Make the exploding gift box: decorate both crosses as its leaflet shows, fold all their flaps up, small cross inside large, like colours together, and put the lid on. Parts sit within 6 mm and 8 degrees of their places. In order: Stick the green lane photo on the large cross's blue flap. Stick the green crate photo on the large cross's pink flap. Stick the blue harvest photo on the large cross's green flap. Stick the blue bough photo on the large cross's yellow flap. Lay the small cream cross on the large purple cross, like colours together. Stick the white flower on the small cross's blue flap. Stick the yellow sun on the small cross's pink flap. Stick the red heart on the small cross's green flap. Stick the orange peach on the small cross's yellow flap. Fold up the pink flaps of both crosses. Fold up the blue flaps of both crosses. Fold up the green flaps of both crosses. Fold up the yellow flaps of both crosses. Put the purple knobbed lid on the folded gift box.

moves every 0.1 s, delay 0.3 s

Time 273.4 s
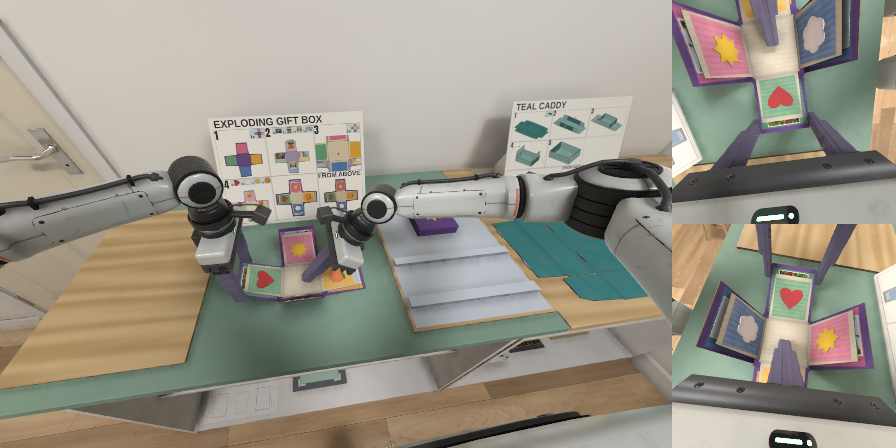C545 R481623329443582491485500599000e587545311 L448614325498600500515501401089e392542276 E490545

L514492502
L511495501
L506498501
L502500500
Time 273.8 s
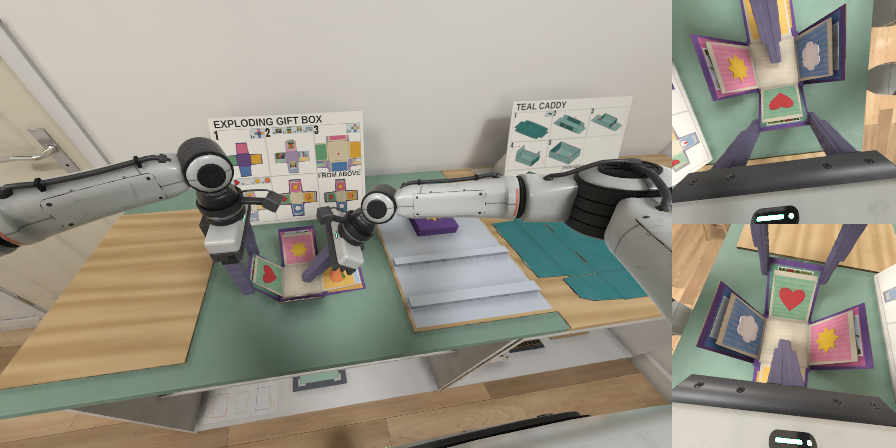C545 R481623329443582491485500599000e587545311 L454609326498600500515501401089e396540279 E490545

L494505499
L485510498
L485511498
L492507499
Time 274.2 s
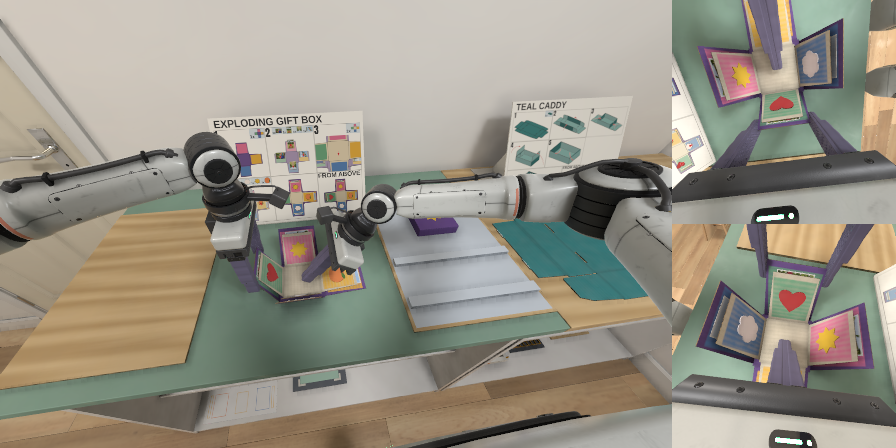C545 R481623329443582491485500599000e587545311 L454608326498600501515501401089e396540279 E490545

hold
L500501500
hold
L500501500500500500539
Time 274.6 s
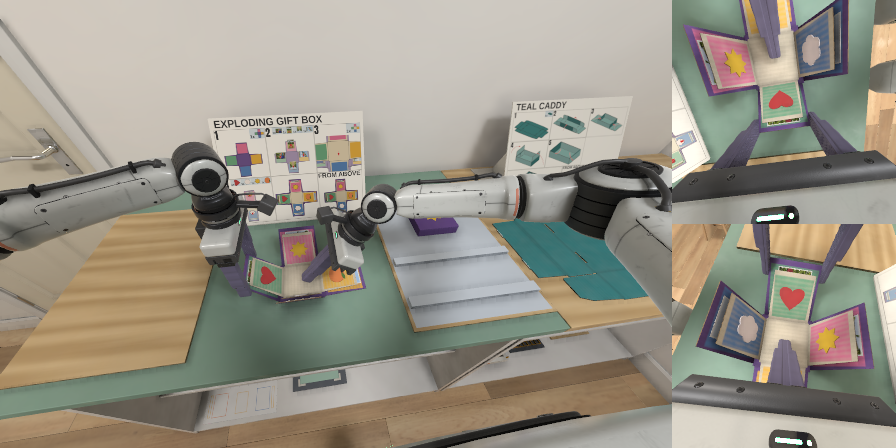C545 R481623329443582491485500599000e587545311 L450611325499600500515501401089e393541277 E490545

hold
hold
hold
hold
hold
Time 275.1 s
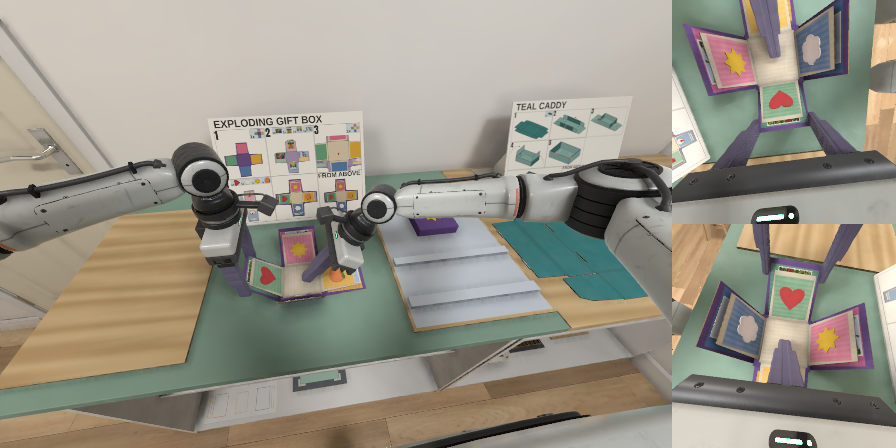C545 R481623329443582491485500599000e587545311 L450611325499600501515501401095e393541277 E490545

hold
hold
L491505499500500499500
L474513496
L468517488500500499500e476505477
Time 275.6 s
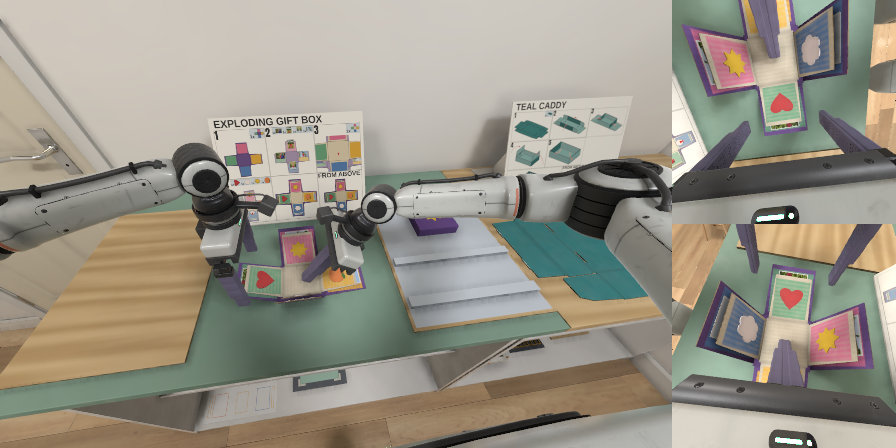C545 R481623329443582491485500599000e587545311 L450611325499600500515501401128e393541277 E490545

L474517476500500499500e476503475
L487515466e479504476
L500512462e484503481
L508506469e493502491
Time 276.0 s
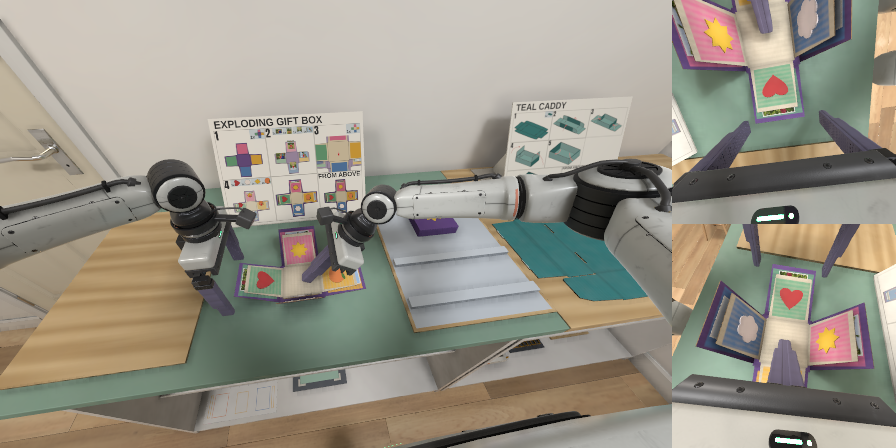C545 R481623329443582491485500599000e587546311 L439618319500600501515501401128e384544268 E490545

L510499485
L510491497
L510485501
L511480502
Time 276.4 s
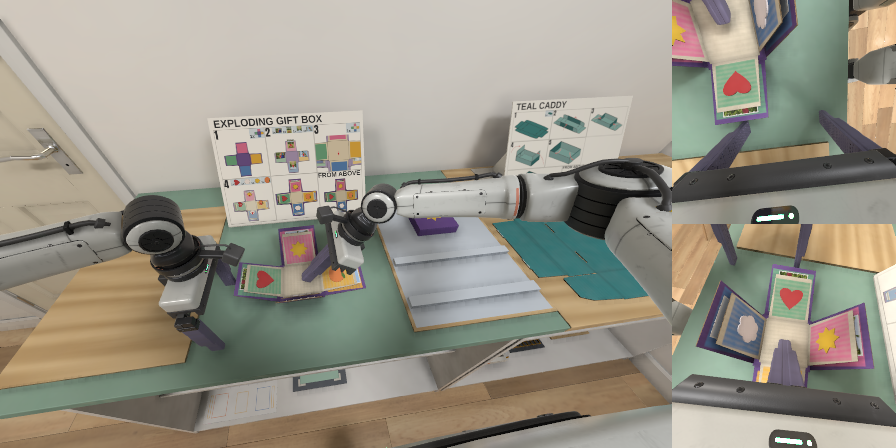C545 R481622329443582491485500599000e587545311 L441620306500600501515501401128e380544263 E490545

L514478503
L518479503
L523480504
L529485505
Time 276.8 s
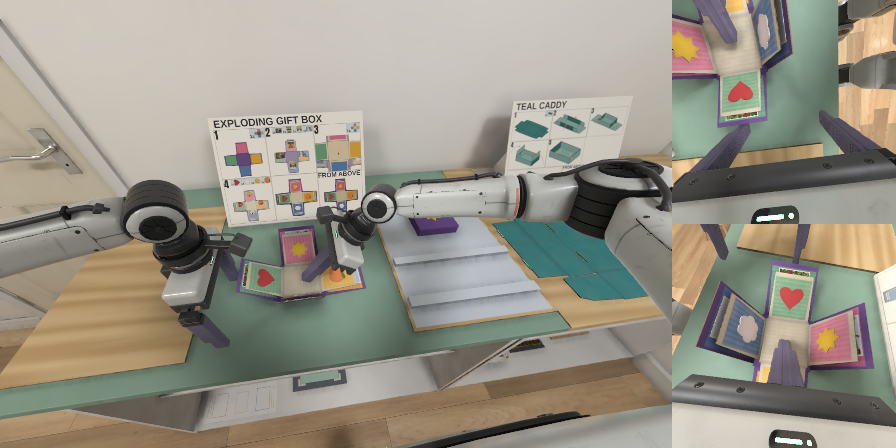C545 R481622329443582491485500599000e587545311 L446612307500600501515501401128e382541267 E490545

L535491506
L537497505
L536502505e528498521
L534507505
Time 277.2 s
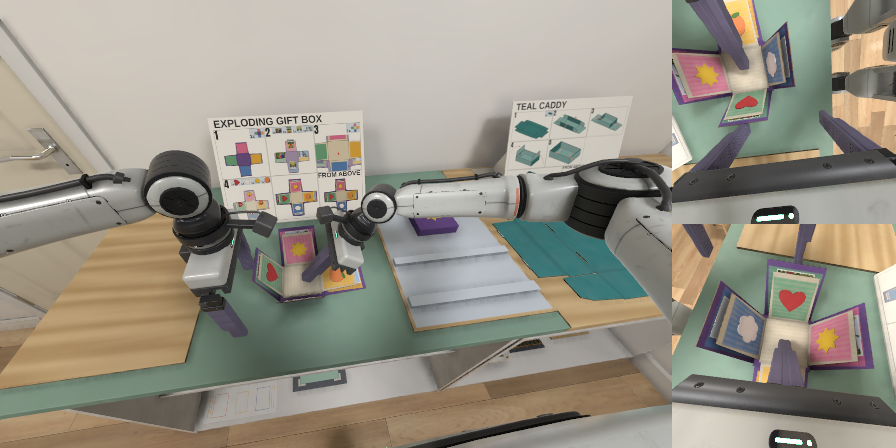C545 R481622329443582491485500599000e587545311 L459605309500600501515501401128e391539276 E490545

L531511505
L522511504
L510506502
hold
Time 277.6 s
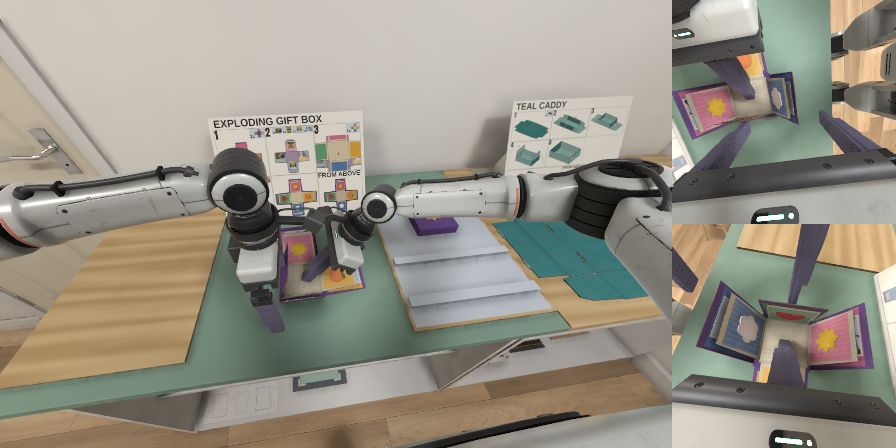C545 R481622329443582491485500599000e587545311 L474607311500600500515500401128e404539284 E490545

hold
hold
hold
hold
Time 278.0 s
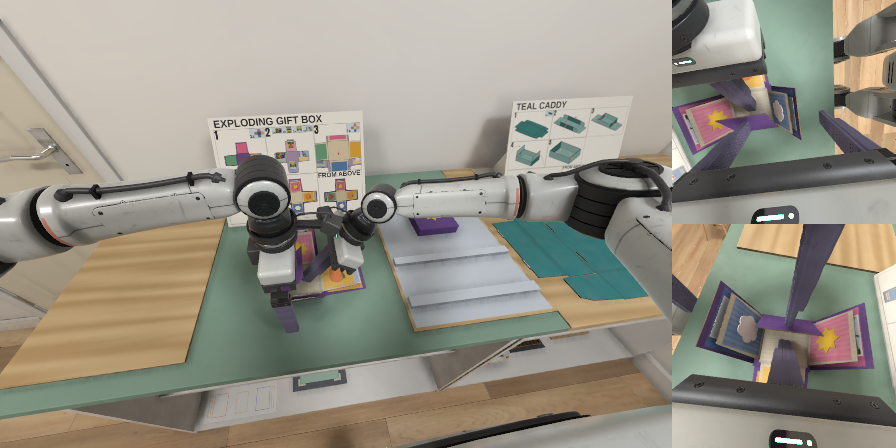C545 R481622329443582491485500599000e587545311 L477609311500600501515501401128e406540285 E490545

hold
L490495499
L480490498
L473490497
L469494496
L464498496
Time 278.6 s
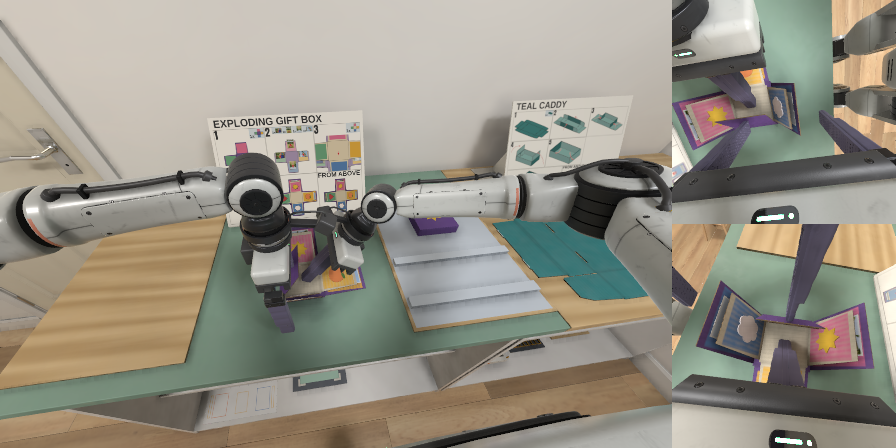C545 R481622329443582491485500599000e587545311 L472606311500600501515501401128e402539283 E490545

R500505499 L461500495
R500502499 L464495495e475494478
R501497499 L471486496
R501491500500500499500 L484481498
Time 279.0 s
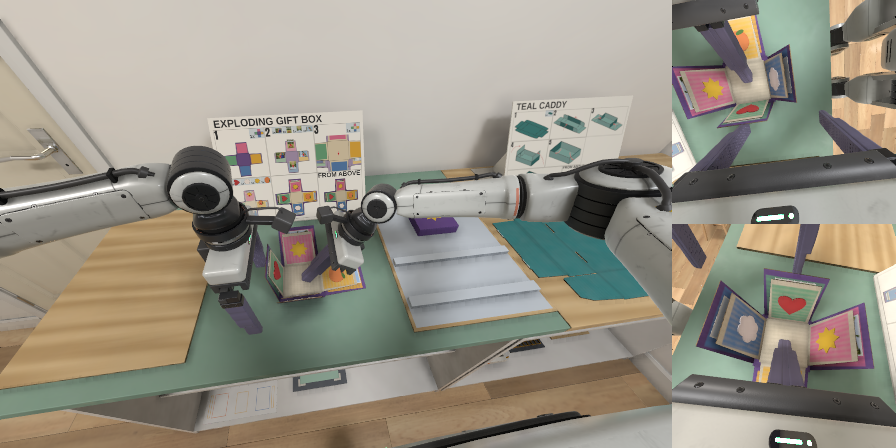C545 R481622329443582491485500599000e587545311 L457604308501600501515501401128e389539274 E490545

R503487501501500497500 L498482502500500499500
R515490502502500490500 L513487514501500492500
R529495504502499481500e491471505 L524492526501500484500
R540498506503500474500e483465506 L533496536502500478500
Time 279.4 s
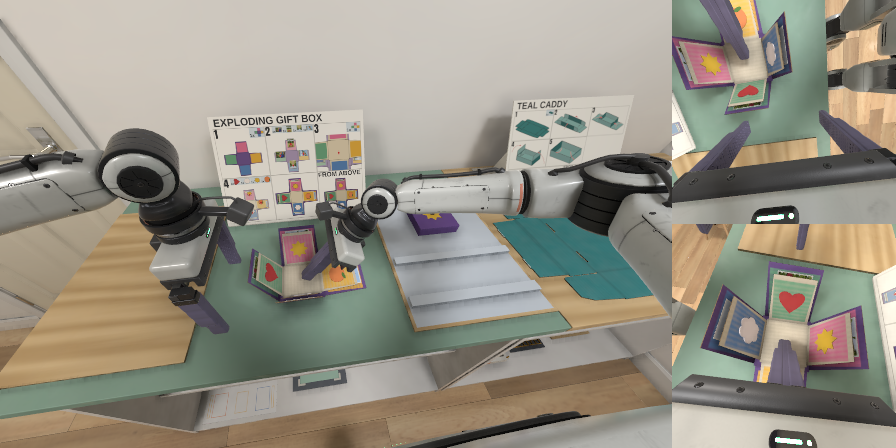C545 R482618329445583492485500599000e587542311 L450597307502600501515501401128e384534268 E490545

R547500507504500469500 L537497540504500476500
R546500507504500471500 L530498531504500481500
R540498506504500476500 L519498520503500487500
R528498504502500485500 L509499510
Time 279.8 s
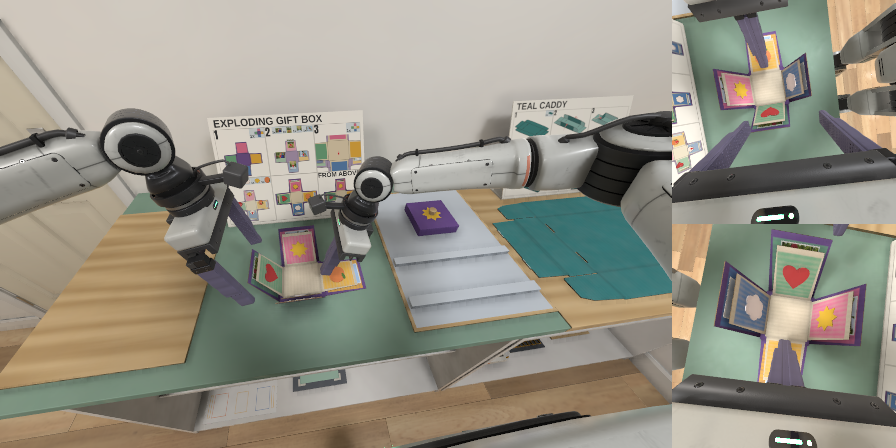C545 R498617331478598496485500599000e581529313 L463594322531595504514499401128e386540270 E490545

R517500502 L503500503501499498500
R508501501
hold
hold
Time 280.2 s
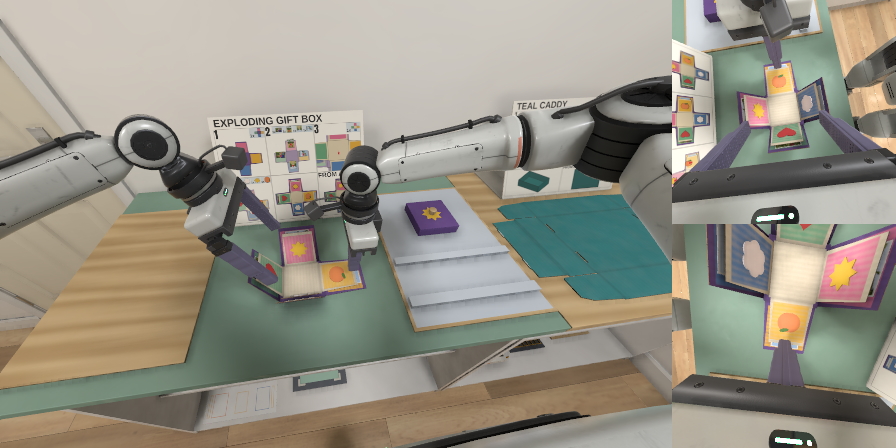C545 R511617334501600500485500599000e579525313 L468594327542591506515500401128e387543271 E490545

hold
R500500500
hold
hold
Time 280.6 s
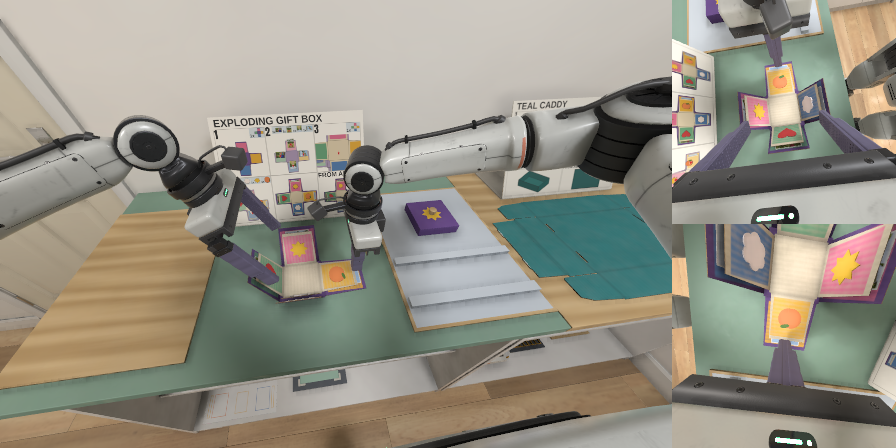C545 R512617334501600500485500599000e579525313 L468594327542591507515501401128e386543270 E490545

hold
R500500500500500500540 L501507500500501500460
R500500500500500500540 L502514500500500500460
R500500500500500499540 L503519500499500500460
R500500500500500500540 L504522501e503508501
R500500500500500500540 L504524502500500500460e503507501
R500500500500500500540 L505524501500500500460
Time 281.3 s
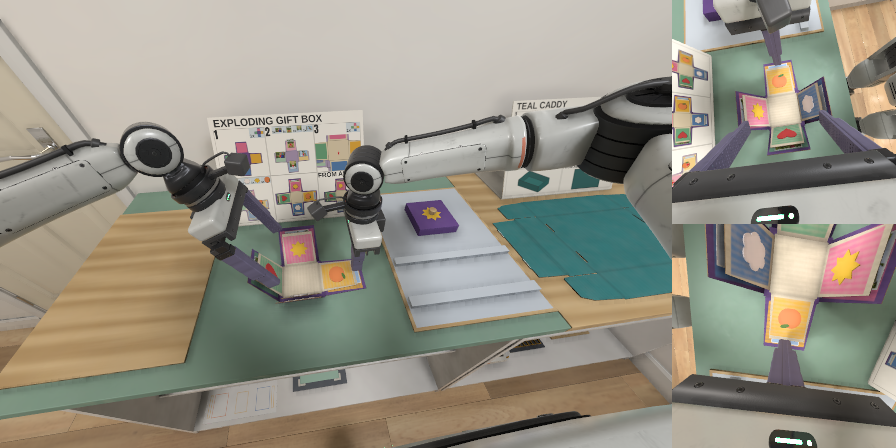C545 R512617334501600500485500599000e578525313 L468598327542591506515500401127e387545271 E490545

R500500500500500500540 L506523501500500500460
R500502500500500500540 L507523501500499500460
R501509501500500500526 L508522502501499500463
R501516502501500500500 L509521502
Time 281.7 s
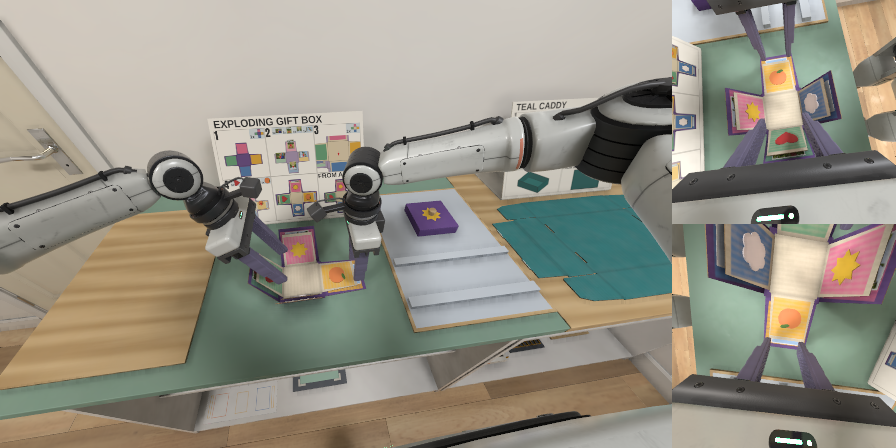C545 R512617334502600500485500599067e578525313 L471609328542591506514499401046e389550271 E490545

R501518502 L509518501500500500500
R501516501 L507515500
R500509501500499500500 L503508501
hold
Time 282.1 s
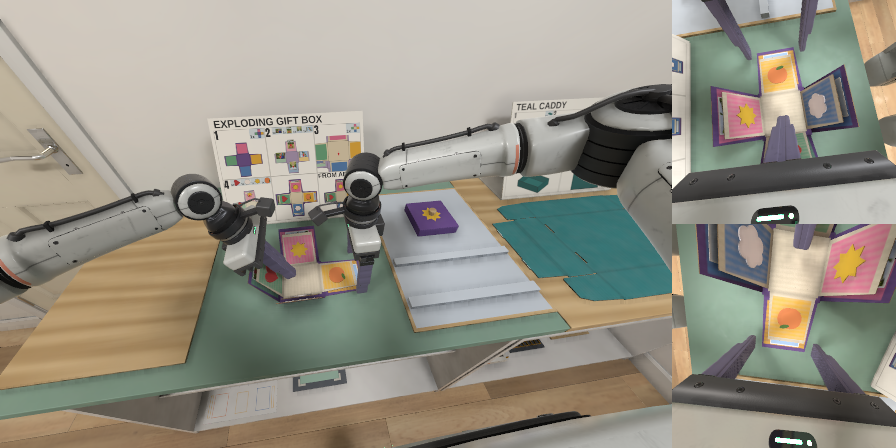C545 R512622334502600500485500599104e578528314 L474619328542591506515500401000e392555273 E490545

hold
R500502500
hold
hold
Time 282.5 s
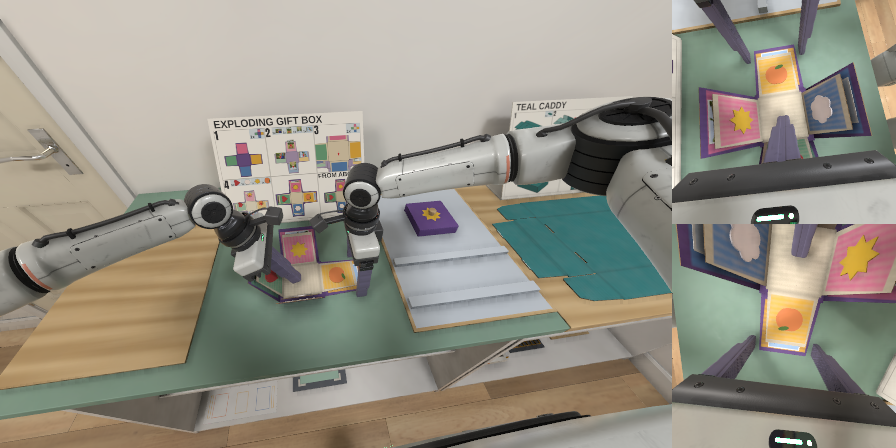C545 R512625334502600500484500599104e577529314 L476622329542591506515500401000e393556273 E490545

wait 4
R500502500502501500500
hold
R500502500501500500500
hold
hold
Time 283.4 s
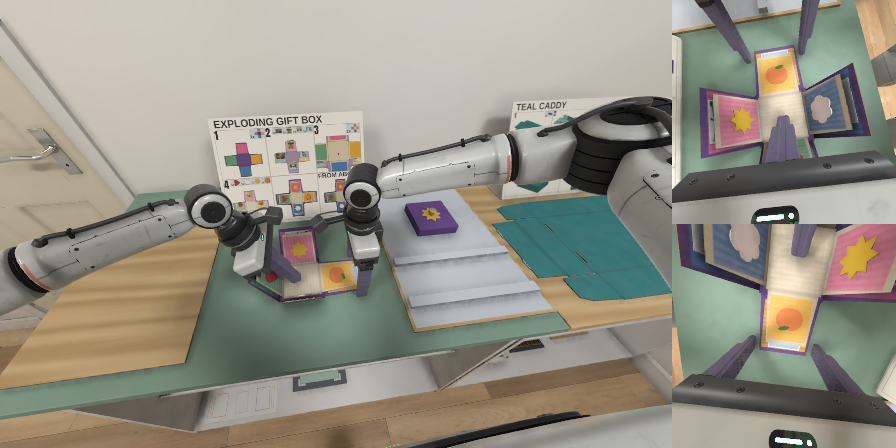C545 R512625334502600501485499599104e578529314 L476622329542591506515500401000e393556273 E490545

R500502500501500500483
hold
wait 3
L500500501
R500501501
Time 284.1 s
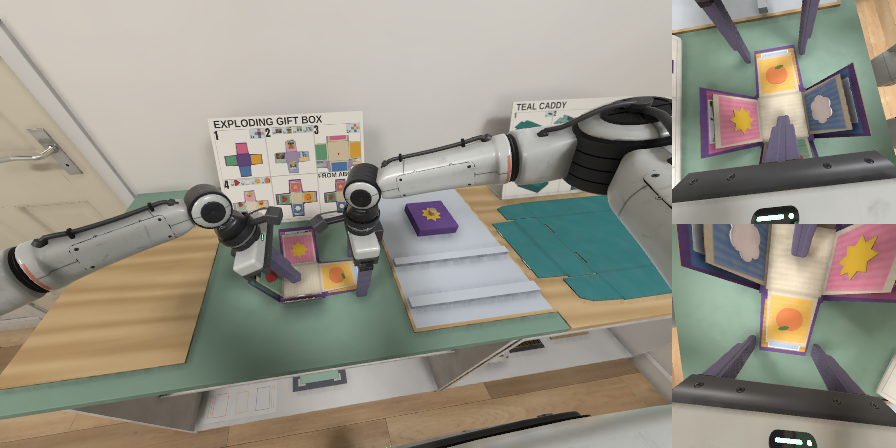C545 R512625334502600501484500599090e578529314 L476622329542591506515500401000e393556273 E490545

R500499501501500500497 L500500500
R500497501501500500497 L500502500
R500495501501500500497e498494500 L500503500
R499493500 L500505500
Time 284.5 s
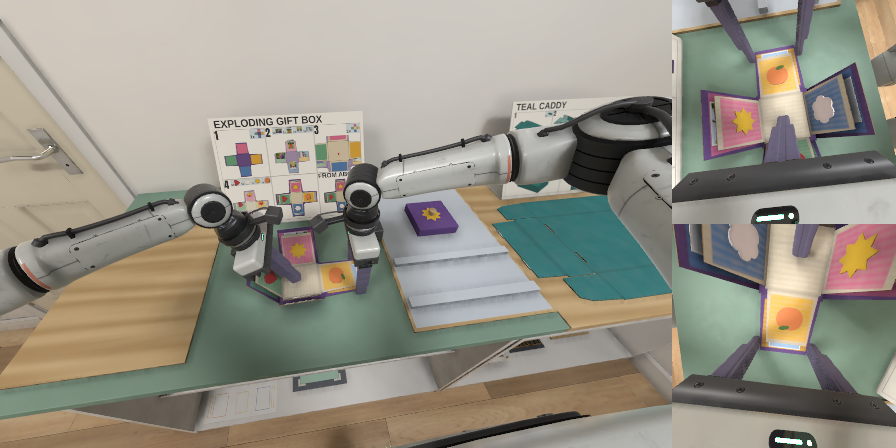C545 R512625334502600501484500599089e578529314 L476622329542591506515500401000e393556273 E490545

R498491499 L500506500
R499492500 L500505500
hold
R500502500 L500500500
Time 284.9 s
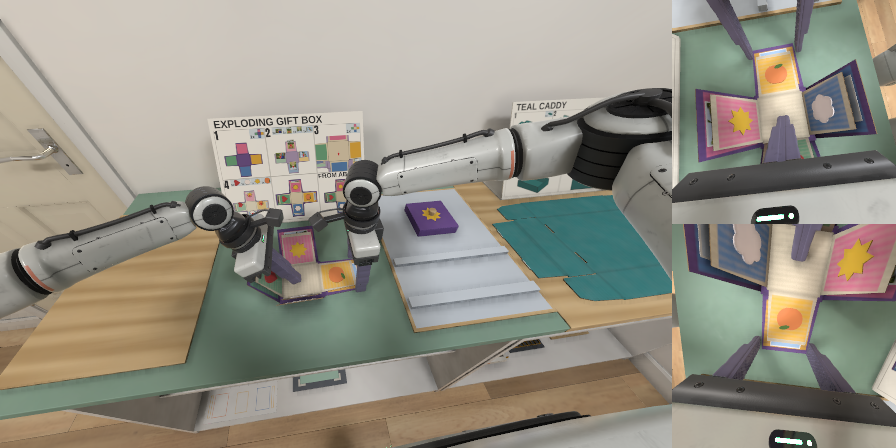C545 R512622334502600502484499599086e578527314 L476623329542591506515500401000e393557273 E490545

R500503500
hold
hold
hold
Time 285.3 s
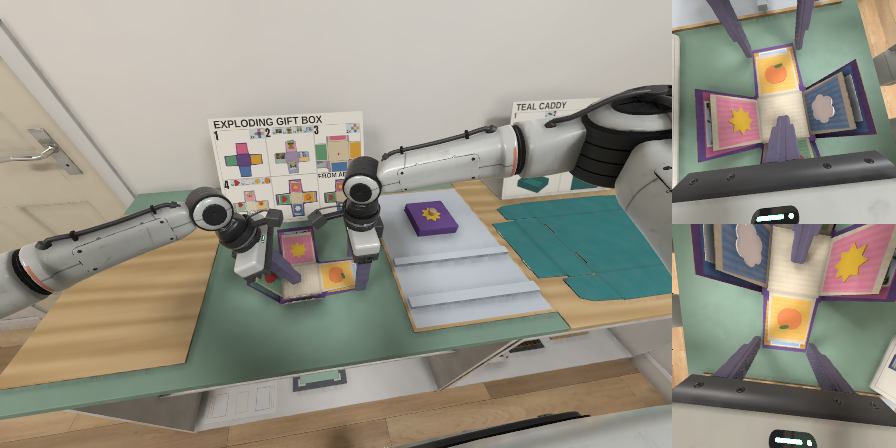C545 R512622334502600501484499599086e578527314 L476623329542591506515500401000e393556273 E490545

R500500500500500500526
hold
hold
hold
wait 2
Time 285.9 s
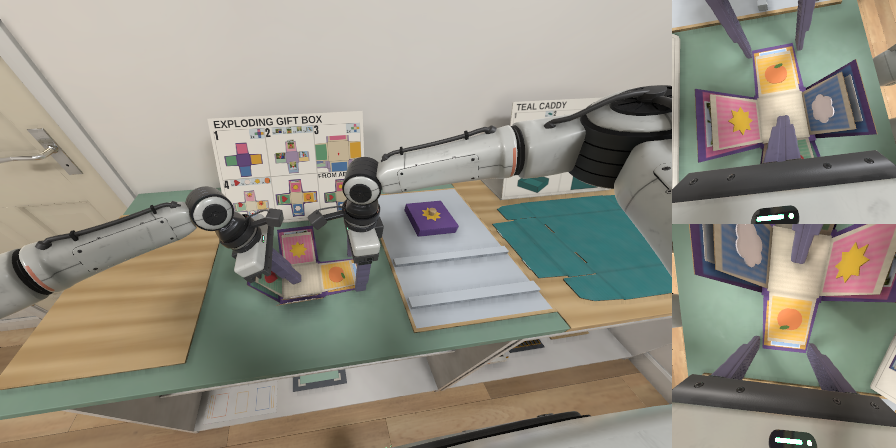C545 R512622334502600502484499599110e578527314 L476623329542591506515500401000e393557273 E490545

R500497500 L500499500
R500490500 L500494501
R500484500499500500500 L500491501
R501482500
R501485500
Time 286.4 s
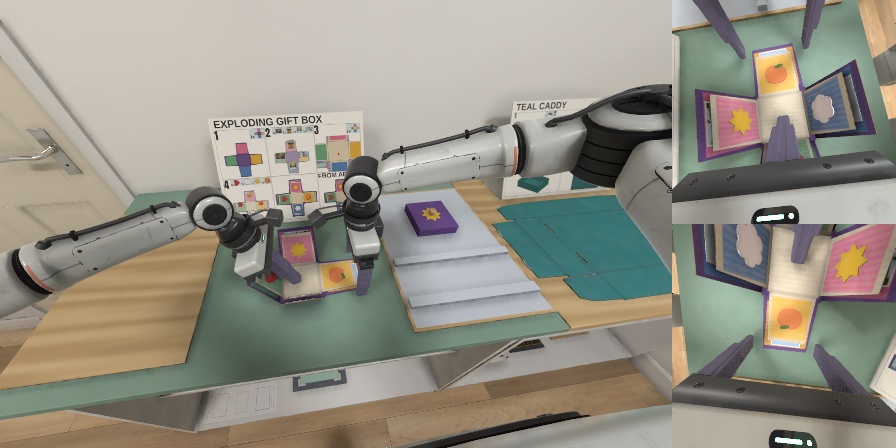C545 R512619334502600502484499599112e578526314 L476622329542591506515500401000e393556273 E490545

R500492500
hold
hold
R500506500499500500492 L499502500501498500500
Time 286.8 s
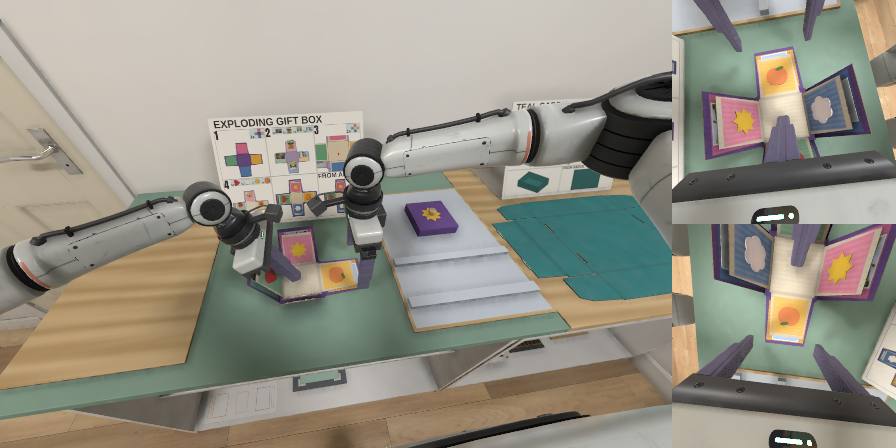C545 R512613334502600501484499599112e579523313 L476621329542591506515500401000e393556273 E490545

R500513501 L499504500501497500500
R500521502500499500500
R500526503500498501500e497511502 L499501500
R500522501
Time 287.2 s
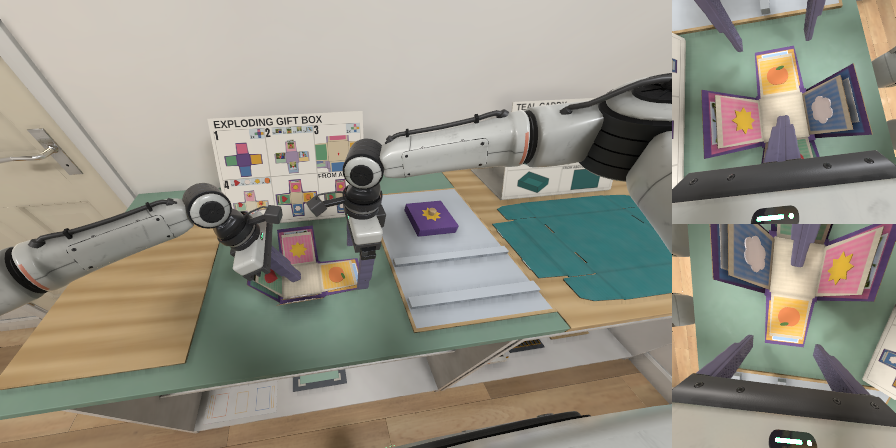C545 R512616334502600500484501599112e579525313 L475622329542591508517501402000e392556273 E490545

R500513500
R500506500
hold
hold
